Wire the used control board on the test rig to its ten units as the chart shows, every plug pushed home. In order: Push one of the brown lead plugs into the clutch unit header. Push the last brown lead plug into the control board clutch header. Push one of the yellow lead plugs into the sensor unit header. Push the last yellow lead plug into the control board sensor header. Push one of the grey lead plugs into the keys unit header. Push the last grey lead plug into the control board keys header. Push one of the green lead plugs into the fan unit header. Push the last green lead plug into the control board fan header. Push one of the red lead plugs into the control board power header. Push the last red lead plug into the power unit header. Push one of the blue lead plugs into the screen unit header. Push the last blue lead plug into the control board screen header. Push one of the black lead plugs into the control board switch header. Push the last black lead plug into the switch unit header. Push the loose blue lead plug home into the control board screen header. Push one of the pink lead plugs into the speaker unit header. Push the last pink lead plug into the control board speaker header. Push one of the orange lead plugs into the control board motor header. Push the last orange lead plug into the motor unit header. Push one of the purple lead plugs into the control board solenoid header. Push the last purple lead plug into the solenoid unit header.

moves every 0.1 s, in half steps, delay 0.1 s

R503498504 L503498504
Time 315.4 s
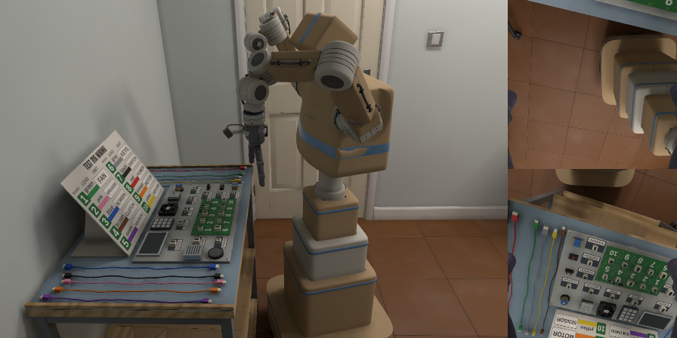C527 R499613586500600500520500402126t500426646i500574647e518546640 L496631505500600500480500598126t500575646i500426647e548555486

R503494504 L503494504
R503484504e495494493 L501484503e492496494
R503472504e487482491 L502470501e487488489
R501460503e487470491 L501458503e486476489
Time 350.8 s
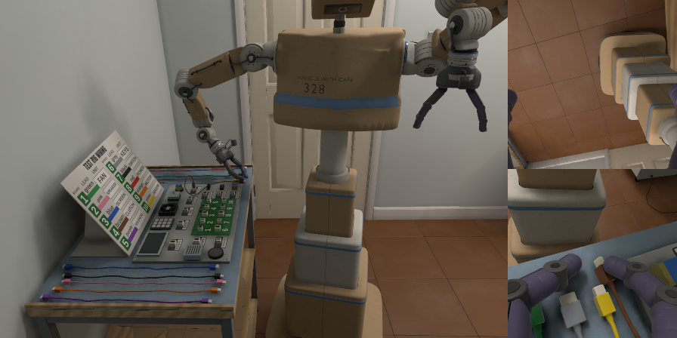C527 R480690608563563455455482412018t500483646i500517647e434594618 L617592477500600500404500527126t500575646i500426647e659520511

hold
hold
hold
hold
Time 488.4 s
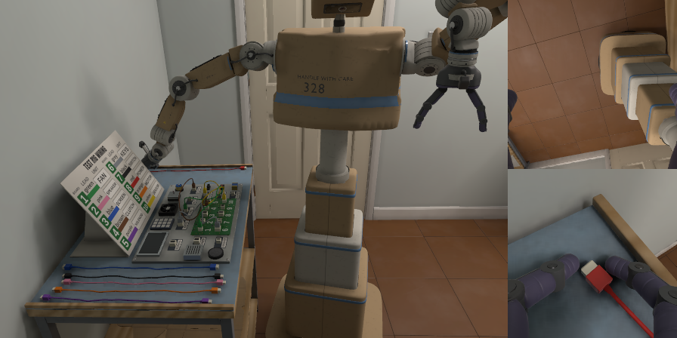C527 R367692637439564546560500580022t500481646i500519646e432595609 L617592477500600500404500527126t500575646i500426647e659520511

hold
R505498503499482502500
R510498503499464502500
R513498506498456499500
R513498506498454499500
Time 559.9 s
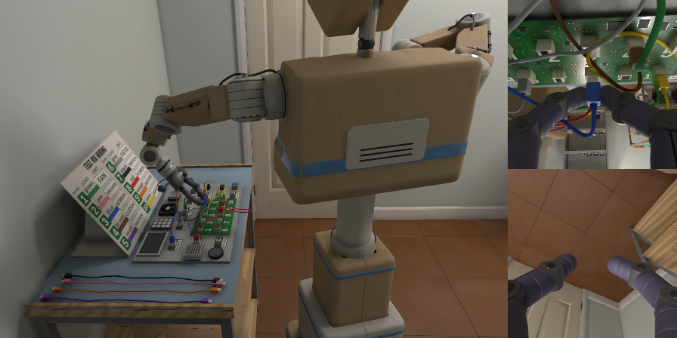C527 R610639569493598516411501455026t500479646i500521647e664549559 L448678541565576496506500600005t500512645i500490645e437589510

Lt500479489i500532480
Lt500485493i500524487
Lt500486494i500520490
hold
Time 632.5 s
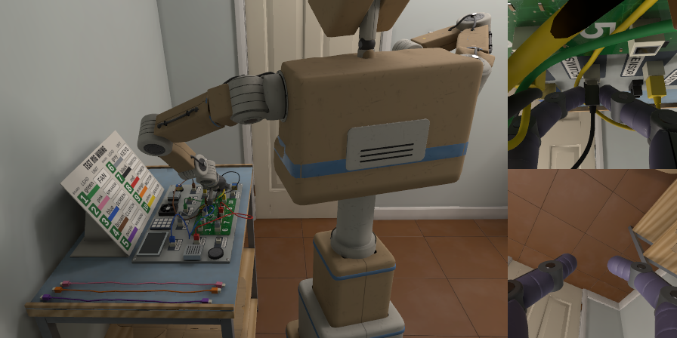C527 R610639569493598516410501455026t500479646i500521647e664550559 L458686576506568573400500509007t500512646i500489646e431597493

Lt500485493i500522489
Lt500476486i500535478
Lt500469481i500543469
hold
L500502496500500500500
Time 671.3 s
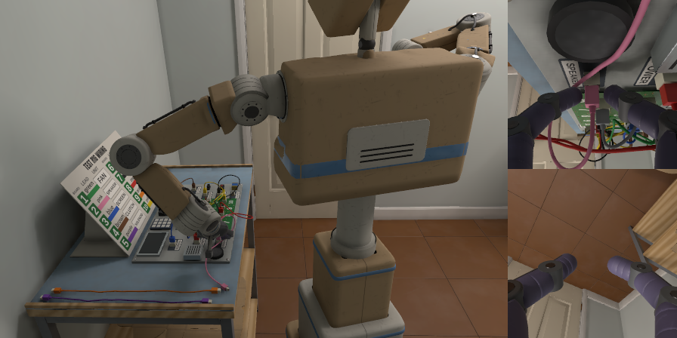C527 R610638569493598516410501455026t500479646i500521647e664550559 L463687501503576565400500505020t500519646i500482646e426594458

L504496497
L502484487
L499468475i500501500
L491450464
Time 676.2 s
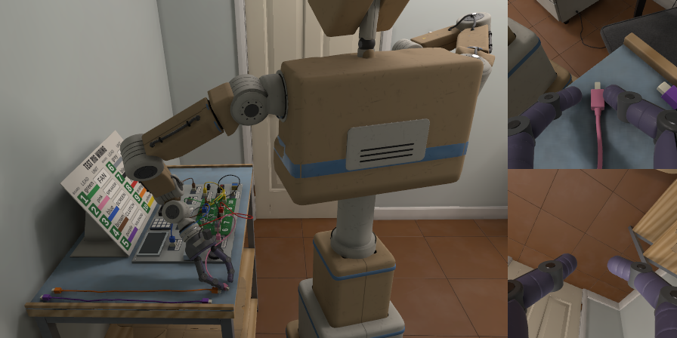C527 R610638569493598516410501455026t500479646i500521647e664550559 L471691456556564448433500426018t500517646i500483647e428600465

L516500517
L517498515e501502516
L512496508
L504494500t500498499
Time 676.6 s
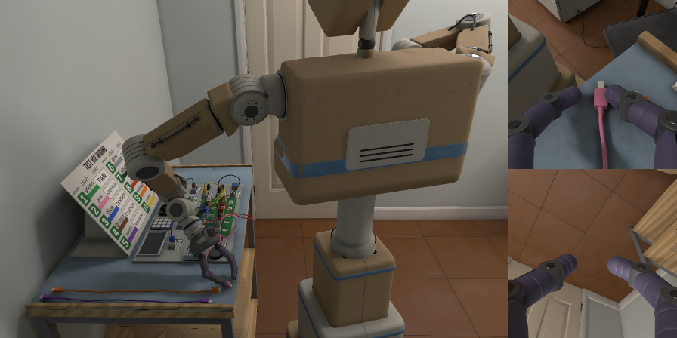C527 R610638569493598516410501455026t500479646i500521647e664550559 L474691459556564448432500426019t500519646i500483647e429601467

hold
hold
hold
L494500495500498500500
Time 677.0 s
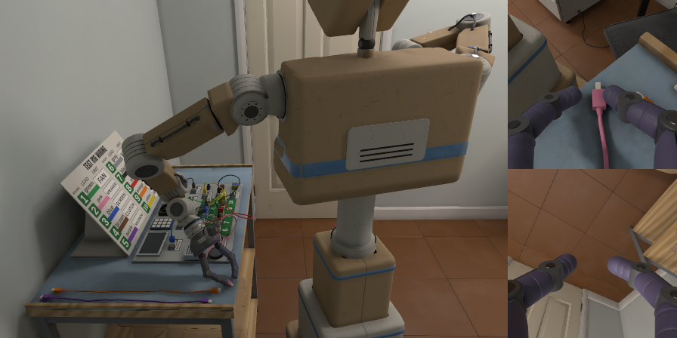C527 R610638568493598516411501455026t500479646i500521647e664550559 L474691459556564448433500426017t500517646i500483647e428600467

L488506492500496500500
L492508494
L499508497
hold
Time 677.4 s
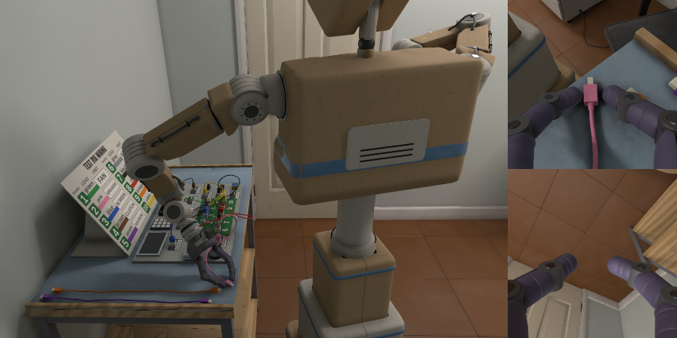C527 R610638568493598516410501455026t500479646i500521647e664550559 L472692458558564449434500425017t500517646i500483647e428601467

L503500499
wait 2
Lt500496501i500505500
hold
Lt500496500i500506500
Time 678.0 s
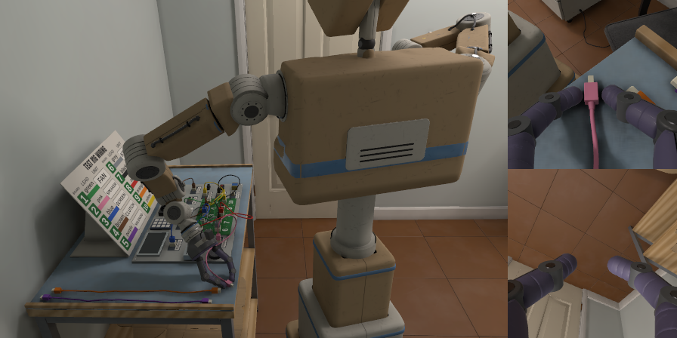C527 R610638569493598516410501455026t500479646i500521647e664550559 L472693458557564449434500425014t500516646i500485647e429601467

Lt500494500i500506500
Lt500493499i500503499
Lt500487495i500517492
Lt500477487i500533479
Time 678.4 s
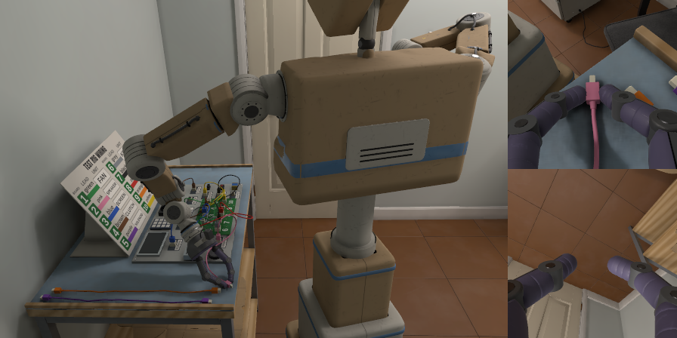C527 R610638568493598516410501455026t500479646i500521647e664550559 L472693458557564449434500425009t500513647i500488648e429601467

Lt500469479i500544466
Lt500472482i500541471
Lt500478488i500535479
L500488500t500484493i500527486
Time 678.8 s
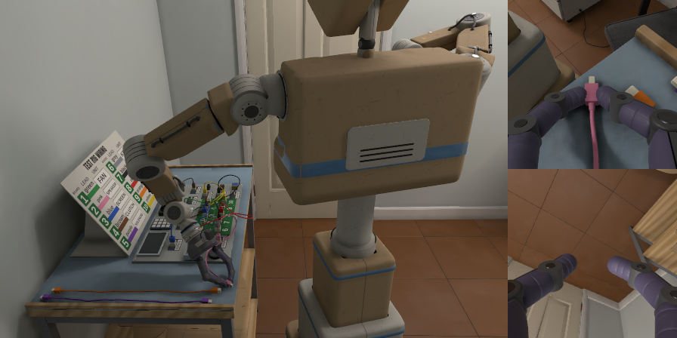C527 R610638569493598516410501455026t500479646i500521647e664550559 L472693458557564449434500425005t500511645i500489646e429601467

L496468503500504500500t500487494i500524488
L487448509500514500500
L473432518500528500500t500485493e485466526
L466434528500536500500t500482491i500527485e489470550
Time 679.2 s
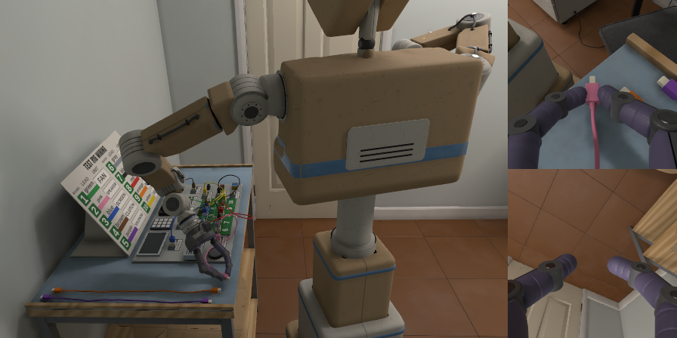C527 R610638568493598516410501455026t500479646i500521647e664550559 L470686460554565446429500430006t500512646i500489646e427598467

L465446534498540499500t500479489i500532482e494470571
L467454535498542499500t500476487i500535478e499466589
L466458541498546499500t500473485i500539474e507460604
L462460550499556502500t500471482i500542470e522456620
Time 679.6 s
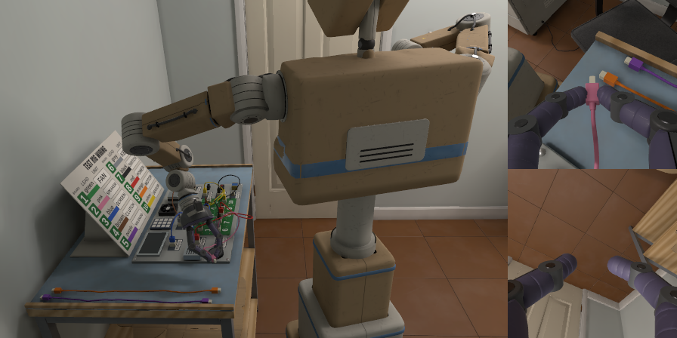C527 R610638569493598516410501455026t500479646i500521647e664550559 L462675467536564433412501453005t500511646i500489646e425591480

L460464554505560503500t500470481i500543468e528454612
L461466557513560504500t500473484i500540472e526446588
L466470550522558504500i500539473e518440558
L469474545529556501500t500477487i500536477e510440534
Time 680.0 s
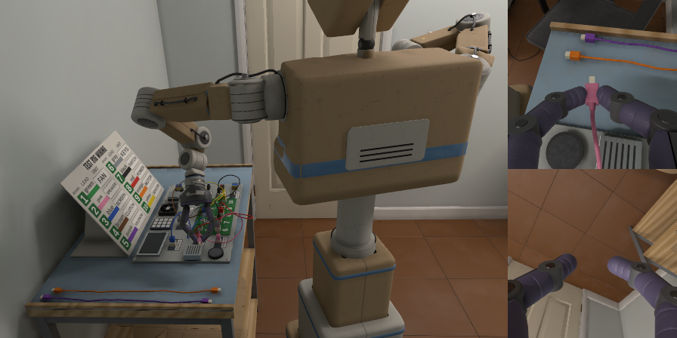C527 R610639569493598516411501455026t500479646i500521647e664550559 L453668478506570428400500492005t500511645i500489646e429580500

L471476541532552498500t500479489i500532481e501442512
L472476540534550494500t500485493i500524487
L474476539536548491500t500486494i500523489
L476480540535548488500
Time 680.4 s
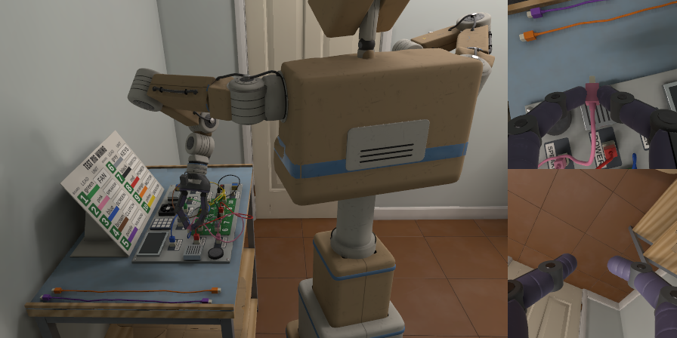C527 R610638569493598516411501455026t500479646i500521647e664550559 L446664488484585449405500530006t500511646i500489646e429568502

L478482540535548484500
L482482542534548481500
L485484544534546476500t500482491i500528485
L491488547533546474500t500484492i500526486
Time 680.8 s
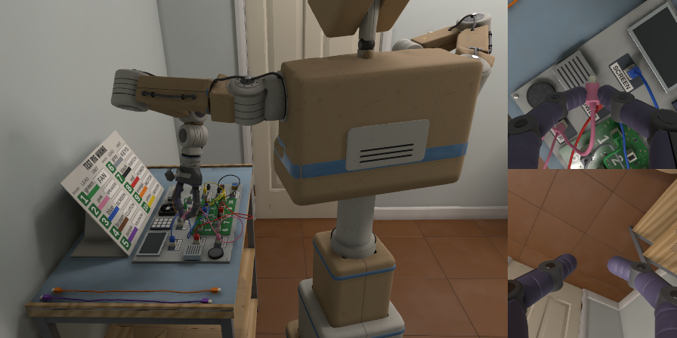C527 R610638569493598516410500455026t500479646i500521647e664550559 L441661499485597481423501564006t500512646i500489647e422565480

L494492548529546472500t500485493i500524488
L500494551528546469500t500482491i500528485
L503496553526546466500t500483492i500526486
L505496554523544462500t500482491i500528485
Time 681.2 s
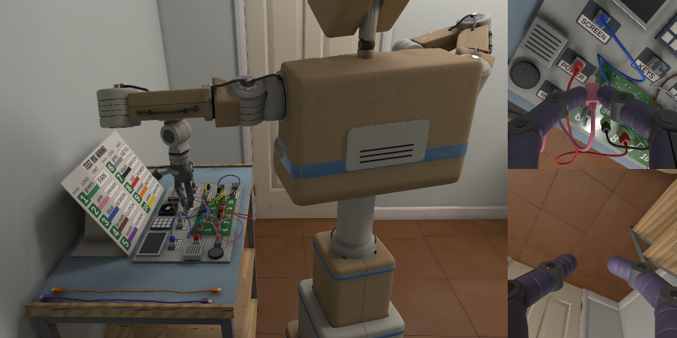C527 R610638568493598516410501455026t500479646i500521647e664550559 L441660509502600501444501583006t500512646i500489646e421569465

L506500556522544460500t500479489i500532481
L509504560518544458500t500476487i500535477
Re499500502 L509516558514544458500t500473485i500539474e500500573
L511532554511544459500t500471482i500542469
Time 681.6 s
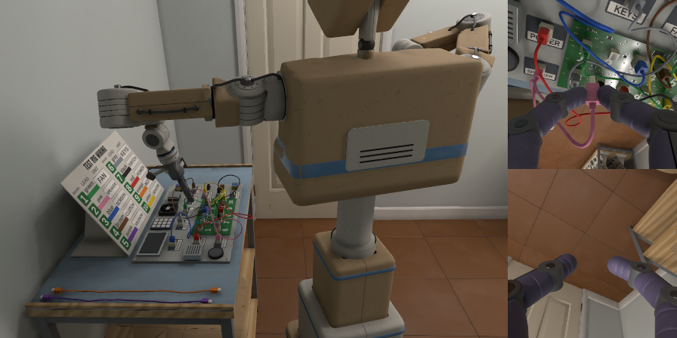C527 R610638568493598516410501455026t500479646i500521647e664550559 L442661522533594508473501596005t500511646i500489646e421569466

L516552541507542459500t500470481i500543467
L514562527504536464500
L513560511502526474500
L512550503503514486500
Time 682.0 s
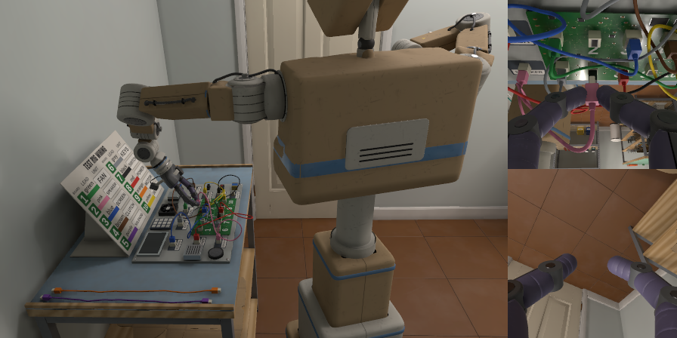C527 R610638569493598516411501455026t500479646i500521647e664550559 L445672529559581498502501600005t500511645i500489646e424574489

L510532498502506496500
Lt500473485i500541472
Lt500478489i500535479
Lt500484493i500527486
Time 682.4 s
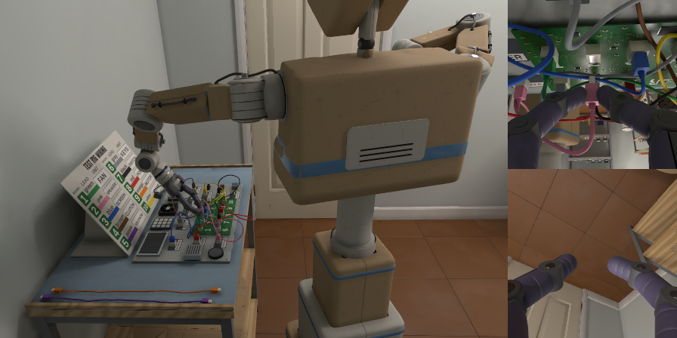C527 R610638568493598516411501455026t500479646i500521647e664550559 L446678530562579496506500600005t500511645i500489646e428581497

Lt500487494i500523488
hold
L501500498t500485493
L501504498
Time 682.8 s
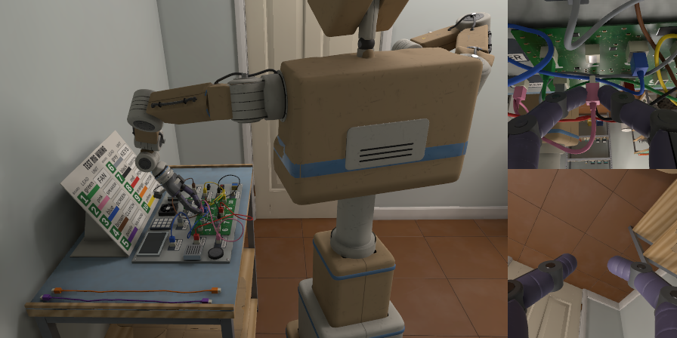C527 R610638569493598516410501455026t500479646i500521647e664550559 L446678530561579496506500600006t500512646i500489646e427581496

L502508501498500499500
L502508501
L502508501499500497500
L503508499
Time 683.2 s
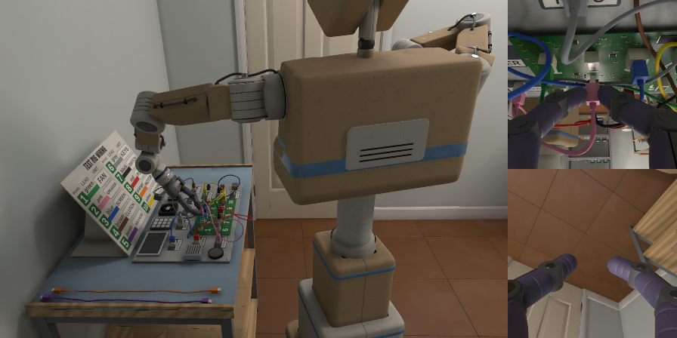C527 R610638569493598516411501455026t500479646i500521647e664550559 L446680530562578495506501600006t500512646i500489646e429583498

L501510498
L503508499
L504508497
L504508497
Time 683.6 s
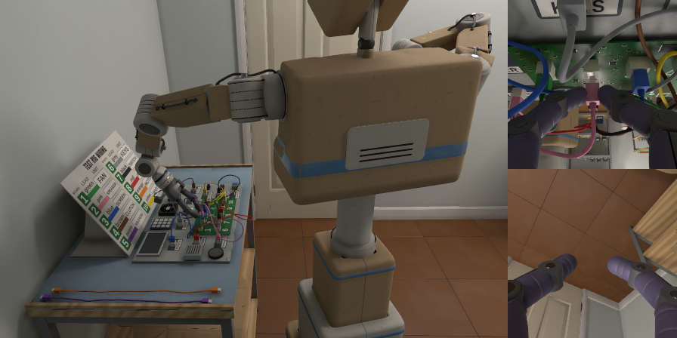C527 R610638569493598516411501455026t500479646i500521647e664550559 L446683530563578495506501600006t500512646i500489646e430585500

L504508497
L503508499t500482491i500526486
L505510498t500479489i500530483
L505514498t500476487i500534479
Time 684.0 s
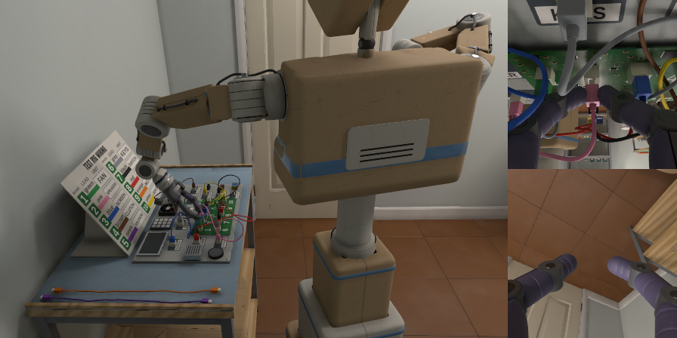C527 R610638568493598516410501455026t500479646i500521647e664550559 L446684530563578496506501600006t500511646i500489646e431587500

L505518498t500474485i500538475
L505518498t500472483i500541472
L505514498t500470481i500543469
hold
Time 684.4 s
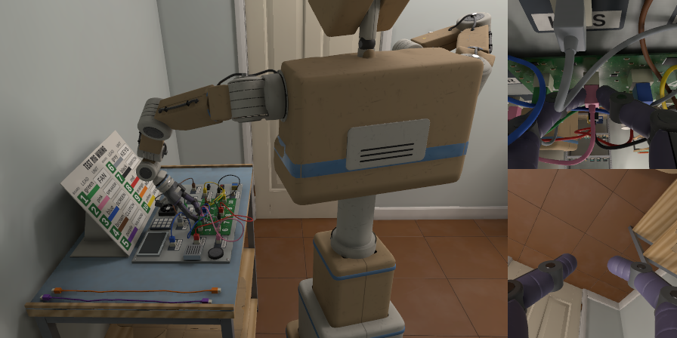C527 R610638568493598516410501455026t500479646i500521647e664550559 L446686530563577496506501600005t500510645i500489646e432589501

L504510497t500471482
L502504496
L502500496
L502496496
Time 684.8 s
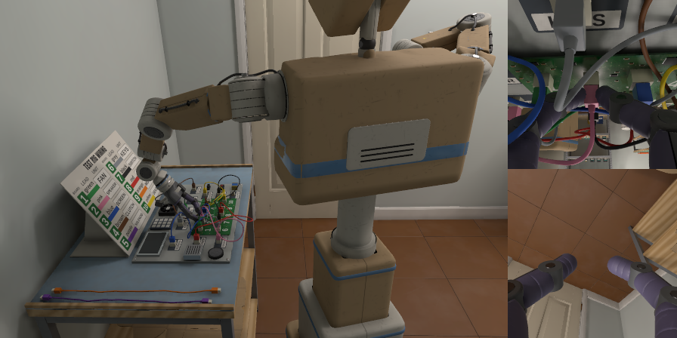C527 R610639569493598516410501455026t500479646i500521647e664550559 L446686530563578495506501600005t500510645i500489646e432588501

hold
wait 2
Lt500478488i500535478
Lt500494497i500514493
Lt500507501i500495500
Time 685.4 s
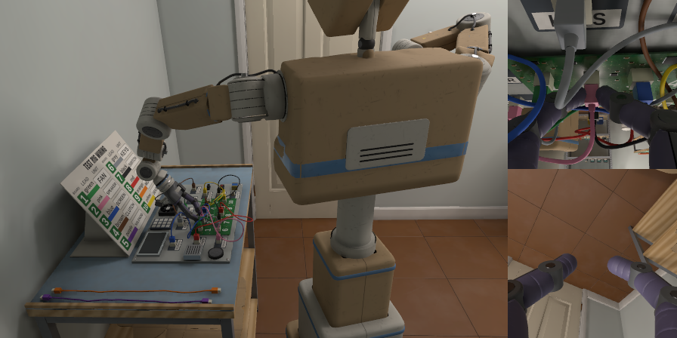C527 R610638569493598516411501455026t500479646i500521647e664550559 L446686530563578495506501600005t500510645i500489646e431588501

Lt500509501i500492500
Lt500509501i500491501
Lt500505501
Lt500501500i500497500
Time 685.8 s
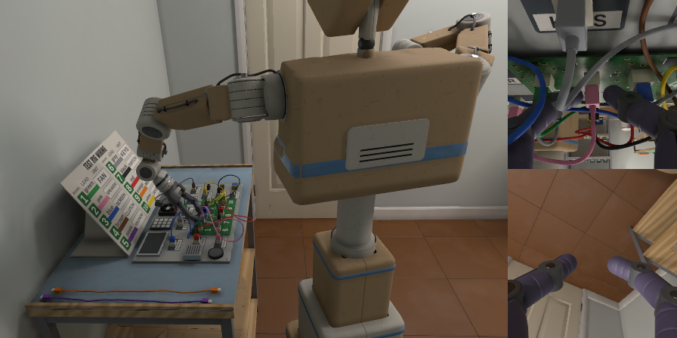C527 R610638569493598516410501455026t500479646i500521647e664550559 L446686530563578495506501600019t500519646i500483646e431588501

L502494496t500499500i500498501
L492482498
L480464499
L473444500501500503500i500501500
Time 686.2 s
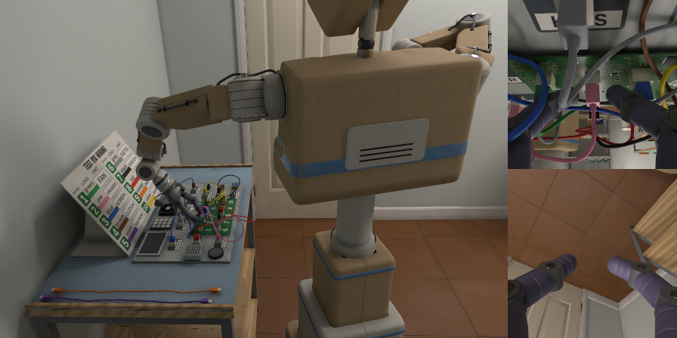C527 R610638569493598516411501455026t500479646i500521647e664550559 L445685530563578495506501600023t500520646i500480647e431587501

L472426498500500504500e487454491
L478404496500500513500e475436470
L485388490501500525500
L475390470500500536500
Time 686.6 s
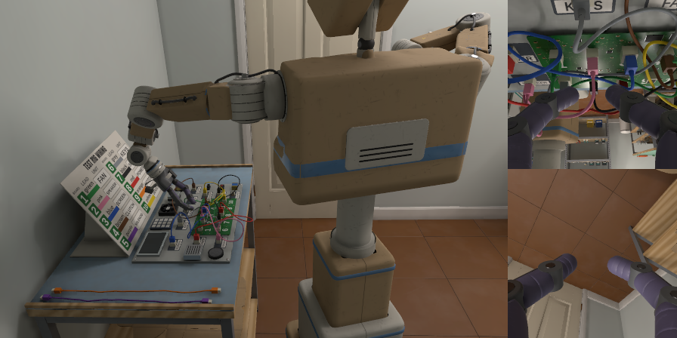C527 R610638569493598516411501455026t500479646i500521647e664550559 L439671531559581497505500600022t500519646i500481647e427577496

L456406449501500543500
L436446431501500547500
L421484419500500551500
L413506413500500555500
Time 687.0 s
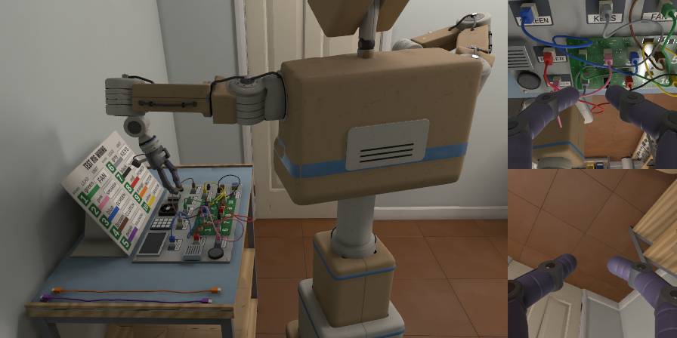C527 R610638568493598516410501455026t500479646i500521647e664550559 L427653519529596499504499600022t500519646i500481647e421567469

L412512412501500558500
L413512413501498558500
L416512412501498561500e516514417
L412514410501498563500e520496418
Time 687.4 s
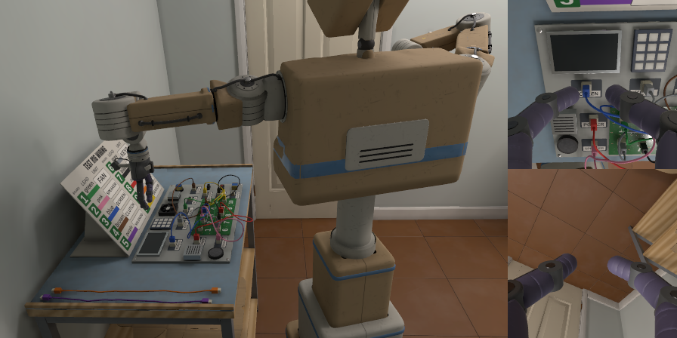C527 R610638568493598516411501455026t500479646i500521647e664550559 L410656504494600500504500600022t500519646i500481647e422572454

L409512409501498563500e525492421
L411512414502500559500
L410514411501500556500
L411514410501498552500
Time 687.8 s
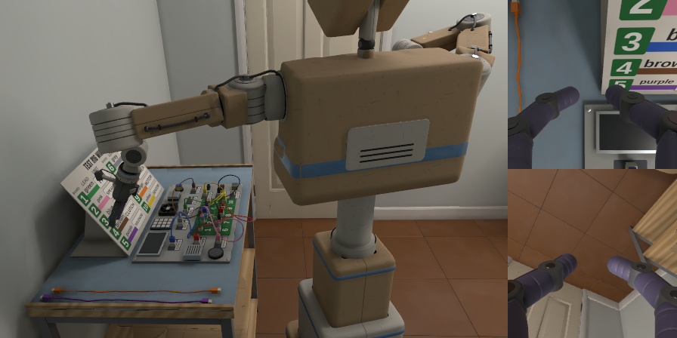C527 R610638568493598516410501455026t500479646i500521647e664550559 L390659486455589501503500600022t500519646i500481647e428572437

L408514406501498547500e530496448
L411516410501500538500e519498471
L414522411502500532500e502504501
L436528435501502521500e486502524
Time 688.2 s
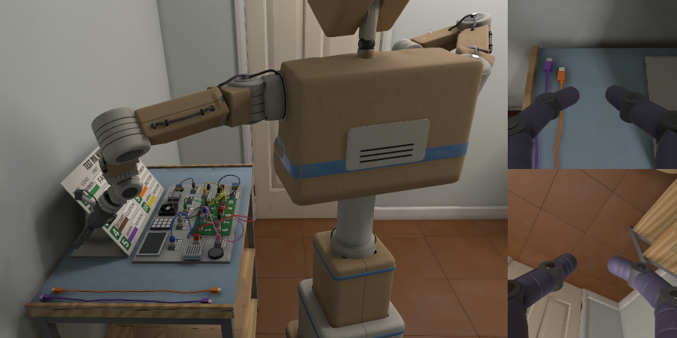C527 R610638568493598516410501455026t500479646i500521647e664550559 L370663468430571500501501600022t500519646i500481647e433571428

L456532458e462494564
L469536472500502504500e446490605
L481548480e454510622
L491558487
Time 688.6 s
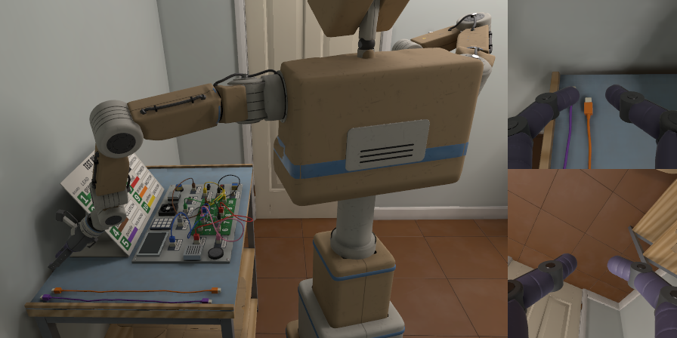C527 R610638568493598516410501455026t500479646i500521647e664550559 L359670458424564501502500600022t500519646i500481647e426570440

L495558491
L499550493
L500530496
L504512497
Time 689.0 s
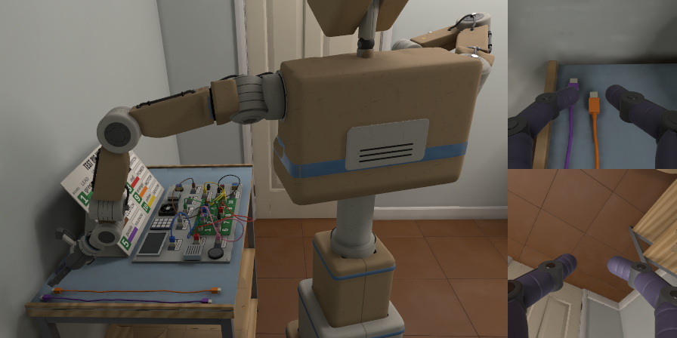C527 R610638569493598516410501455026t500479646i500521647e664550559 L357683456423564502503500600022t500519646i500481647e422580459

hold
hold
hold
L500506500t500497499i500505498e502512501
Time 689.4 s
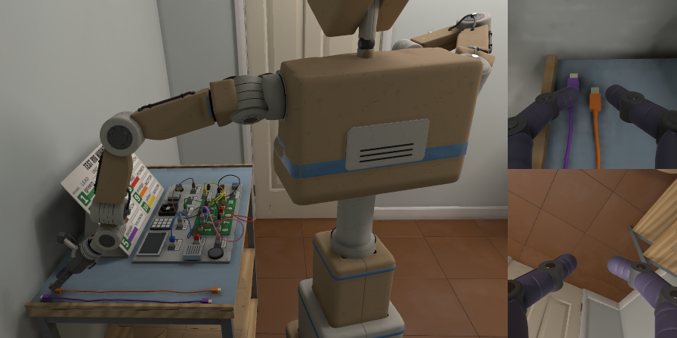C527 R610638568493598516410501455026t500479646i500521647e664550559 L357684456423564501502500600022t500519646i500481647e422582461

L497516501502502501500t500492498i500512496e505522507
L500520500t500497499i500505498e505530512
L499520502500502500500t500493497i500511496e507528512
L500518500t500503501i500494502e507526508
